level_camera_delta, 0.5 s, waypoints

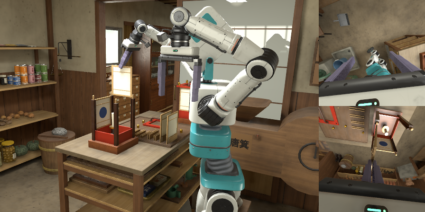R -217 137 1643, -44 87 24, -49 0 -87, 5. L 68 173 950, 0 100 0, -78 0 62, 128. Base. Camera 604, 1 22 98, 100 -3 0

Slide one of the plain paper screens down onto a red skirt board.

R500512500500500500501 L500500500 B500500500
